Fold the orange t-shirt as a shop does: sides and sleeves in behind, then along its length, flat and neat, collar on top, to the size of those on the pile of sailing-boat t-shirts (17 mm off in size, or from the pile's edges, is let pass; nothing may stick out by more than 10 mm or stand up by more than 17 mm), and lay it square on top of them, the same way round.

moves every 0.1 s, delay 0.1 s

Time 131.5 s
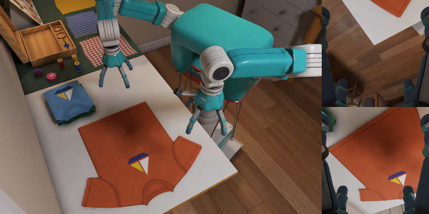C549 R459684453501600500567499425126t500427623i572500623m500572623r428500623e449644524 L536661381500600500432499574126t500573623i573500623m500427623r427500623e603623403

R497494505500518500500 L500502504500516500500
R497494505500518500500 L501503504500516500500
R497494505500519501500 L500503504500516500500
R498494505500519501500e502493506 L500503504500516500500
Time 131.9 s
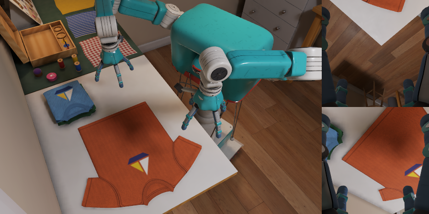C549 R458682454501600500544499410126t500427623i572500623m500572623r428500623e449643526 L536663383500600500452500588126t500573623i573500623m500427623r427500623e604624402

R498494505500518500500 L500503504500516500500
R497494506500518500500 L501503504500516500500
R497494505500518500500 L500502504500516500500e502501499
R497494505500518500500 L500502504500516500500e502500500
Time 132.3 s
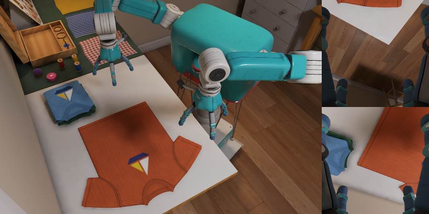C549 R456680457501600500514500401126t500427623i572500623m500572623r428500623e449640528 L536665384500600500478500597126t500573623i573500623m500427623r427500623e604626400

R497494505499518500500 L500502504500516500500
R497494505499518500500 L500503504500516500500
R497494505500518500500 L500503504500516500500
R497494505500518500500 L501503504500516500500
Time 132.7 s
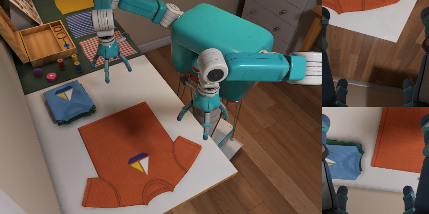C549 R454678458501600499486499401126t500427623i572500623m500572623r428500623e449639530 L535667386500600500502500600126t500573623i573500623m500427623r427500623e605626400

R498494505500518500500 L501503504500516500500
R498494505500518500500e503493504 L500502504500516500500
R497494505500518501500 L500502504500515500500
R497494505500518501500 L501503504500515500500
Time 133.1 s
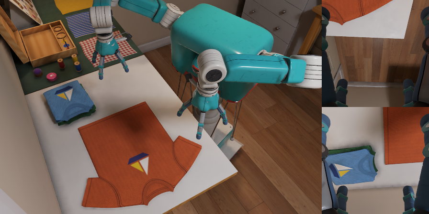C549 R453676460500600499460500408126t500427623i572500623m500572623r428500623e450637532 L535669387500600500526500597126t500573623i573500623m500427623r427500623e605628398

R497495505500518500500 L500503504500516501500
R497494505500518500500 L500503504500516500500e501501499
R497494505500518500500 L500502504500516500500
R497494506500518500500 L500502505500516500500
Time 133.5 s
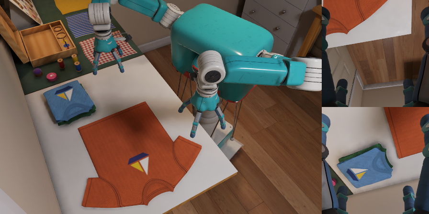C549 R451674462500600500437500423126t500427623i572500623m500572623r428500623e450635534 L535671389500600500548500588126t500573623i573500623m500427623r427500623e606629397

R497494505500519500500 L500503504500516500500
R498494505500518500500 L500503504500516500500
R499495504500513500500 L500501503500512500500
R500497502500506500500 L501500502
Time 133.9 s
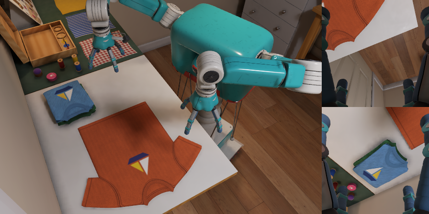C549 R450672464500600500418500443126t500427623i572500623m500572623r428500623e451634536 L535672390500600500567500574126t500573623i573500623m500427623r427500623e606630396

hold
hold
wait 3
R501497502 L501497501
hold
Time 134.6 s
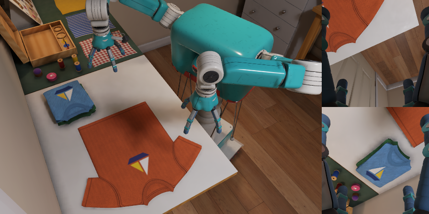C549 R450672464500600500417500445126t500427623i572500623m500572623r428500623e451634536 L535672390500600500569500573126t500573623i573500623m500427623r427500623e606631396

hold
hold
R501499500
B504500494
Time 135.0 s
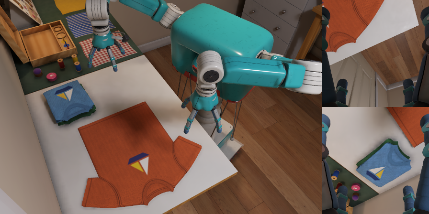C549 R450672464500600500417500445126t500427623i572500623m500572623r428500623e451633536 L535672390500600500569500573126t500573623i573500623m500427623r427500623e606631396

B513500480
R499499500 L499499500 B523499461
R497500501 L497500500 B530498449
B530497450
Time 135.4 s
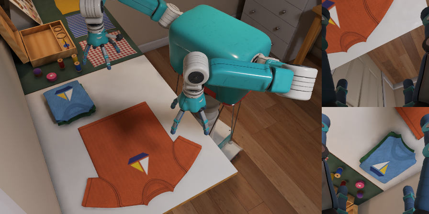C549 R442672469500600500413500451126t500427623i572500623m500572623r428500623e449633538 L521672389500600500574500567126t500573623i573500623m500427623r427500623e595631390

B524496465
B513494492
R504497500 L505497501
hold
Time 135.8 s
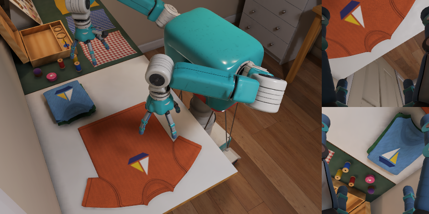C549 R432672475501600500408501460126t500427623i572500623m500572623r428500623e446634546 L503672387500600500580500560126t500573623i573500623m500427623r427500623e573631381

hold
R499500500
hold
hold
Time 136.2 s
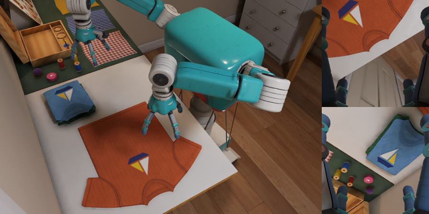C549 R432672474500600500409500459126t500427623i572500623m500572623r428500623e445633544 L504672387500600500580500560126t500573623i573500623m500427623r427500623e574631381

hold
R500499501
hold
B500500500
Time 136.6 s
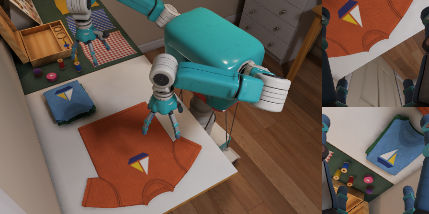C549 R432672474500600500409500459126t500427623i572500623m500572623r428500623e445633544 L504672387500600500580500560126t500573623i573500623m500427623r427500623e575631381

R501498501 Li502500499r498500499
Li509500496r491500496
Li514500493r486500493
Li516500491r484500491
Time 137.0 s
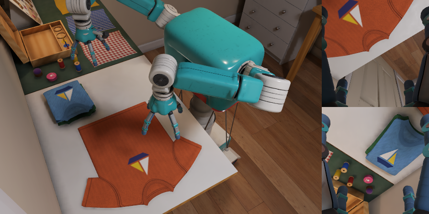C549 R432672474500600500409500459126t500427623i572500623m500572623r428500623e445633544 L504672387500600500580500560126t500573623i575500622m500427623r425500622e574631380

Li515500489r485500489
Li511500491r489500491
Li507500494r493500494
hold
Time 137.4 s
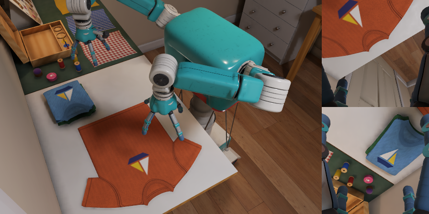C549 R432672474500600500409500459126t500427623i572500623m500572623r428500623e445633544 L504672387500600500580500560126t500573623i593500611m500427623r407500611e575631381

hold
Ri503500499r497500499
Ri510500495r490500495
Ri517500491r483500491
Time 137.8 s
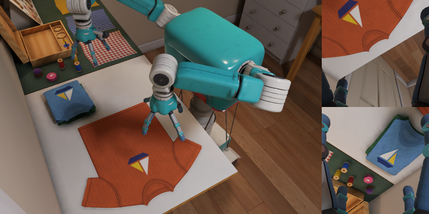C549 R432672474500600500409500459126t500427623i574500623m500572623r426500623e445633544 L504672387500600500580500560126t500573623i596500609m500427623r404500609e575631381

Ri514500492r486500492
Ri511500493r489500493
Ri508500494r492500494
Ri507500494r493500494
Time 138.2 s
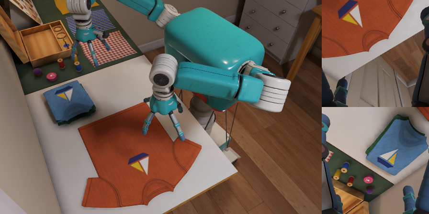C549 R432672474500600500409500459126t500427623i590500614m500572623r410500614e445633544 L504672387500600500580500560126t500573623i596500609m500427623r404500609e575631381

Ri505500495r495500495
Rt500502500i503500497m500499500r497500497 Lt500498500m500502500
R505503499t500510500m500490500 L502503499t500490500m500510500
R511510496t500512500m500488500 L504510497500501500500t500488500m500512500
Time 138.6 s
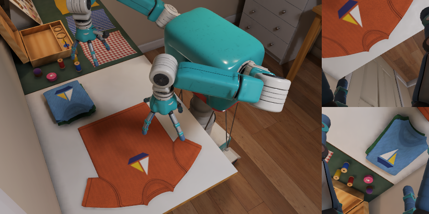C549 R432672474500600500409500459126t500429623i593500612m500572623r407500612e445633544 L504672387500600500580500560126t500571623i596500609m500429623r404500609e575631381

R515514494500499500500t500511500m500489500 L505514495500502500500t500489500m500511500
R515515494t500508499m500490499 L505514495t500492500m500511500
R515515494500499500500t500506500m500489500 L505514496500501500500t500494500m500511500
R514514494t500505500m500489500 L505515496500502500500t500495500m500511500
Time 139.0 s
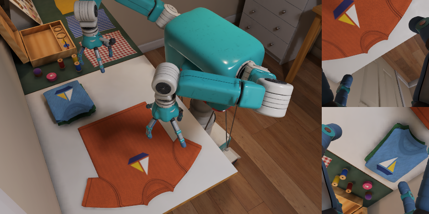C549 R438679471500600500409500459102t500442623i593500611m500557623r407500611e445635544 L506679385500600500581500558101t500558624i596500609m500443624r404500609e576633378

R514514494500499500500t500505500m500488500 L505515495t500495500m500511500
R515514494t500507500m500489500 L505514495500501500500t500494500m500511500
R515515494t500507500m500489500 L505514496500502500500t500493500m500511500
R515514494499499500500t500508500m500488500 L506514496t500492500m500512500
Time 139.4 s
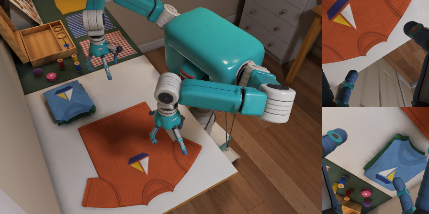C549 R444685469500600501409500458084t500448623i593500611m500545623r407500611e444636542 L507685383500600500582500557085t500552624i596500609m500454624r404500609e579636376

R514514494t500508500m500488500e501500495 L505514495500502501500t500492500m500512500e506504497
R514515495500499500500t500508500m500495500 L505514495t500492500m500505500
R515515495t500511500m500494500 L505514496500501500500t500490500m500506500
R515515494t500512500 L505515495500502500500t500488500
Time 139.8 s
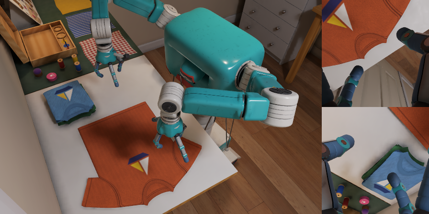C549 R450693466500600500410500456062t500459623i593500611m500534624r407500611e444637539 L510692380500600500584500554062t500541624i596500609m500466624r404500609e581638374

R514514494500499500500t500505499m500491498 L504515495t500495499m500510498
R514514494t500501500m500498500 L505514496500501500500m500502500
R515514494t500504499m500495498 L505514496500501500500t500495499m500506499
R514514494499499500500t500515496i501500499m500483493r499500499 L505514495500502500500t500484495i497500503m500517493r503500503
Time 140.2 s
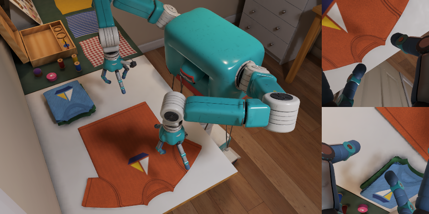C549 R456699463500600500410500455048t500466623i593500611m500528623r407500611e444638535 L511699379500600500585500553048t500534623i596500609m500473623r404500609e583641372

R514515494t500504500i503500497m500502500r497500497 L505514496500502500500t500496500i501500500m500498500r499500500
R515515494500499500500t500499501 L505515496t500501501
R515514494i503500497r497500497 L505515495500501500500i501500499r499500499
R514514494 L505515495500502500500e503503498
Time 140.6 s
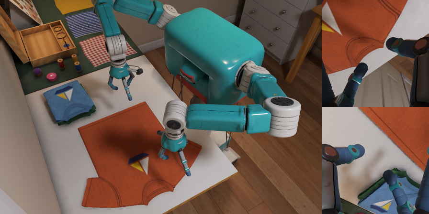C549 R462706460500600500411500454038t500473622i593500612m500524621r407500612e444640530 L513706376500600500586500551038t500527622i596500609m500476622r404500609e584644370

R514515494500499500500m500502501 L505514496
R514515495r494500495 L505513496500502500500
R515515494 L505515495500502500500
R515514494500499500500r497500497 L505514495
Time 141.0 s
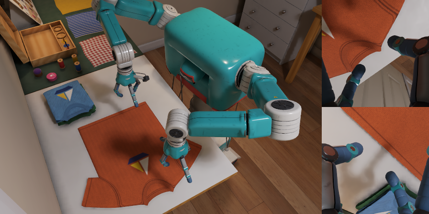C549 R468714457500600500411500454046t500470623i592500612m500530623r407500611e444643525 L515713374500600500588500548045t500529623i595500610m500471623r405500610e585646369

R510509496r498500498e504500491 L504509497500501500500
R505503499e502498497
Rr497500497
L500499501
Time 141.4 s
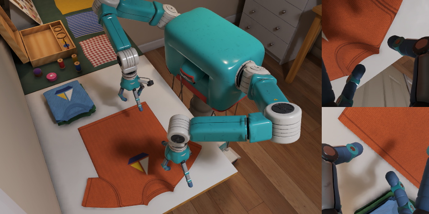C549 R472717456500600500412500453046t500470623i592500612m500530623r406500610e446643521 L516717373500600500588500547045t500530623i595500610m500471623r405500610e586648368

R500499500
R500506500 L501506500
R500516501 L501516501
R501523501 L501523501
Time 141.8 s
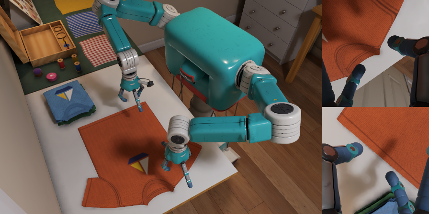C549 R472720455500600500412500453046t500470623i592500612m500530623r406500610e445644520 L516719373500600500588500547045t500530623i595500610m500471623r405500610e586649368

R501524500 L500523501
R501523501 L500523501
R500523501 L501523501
R500516500 L501516500
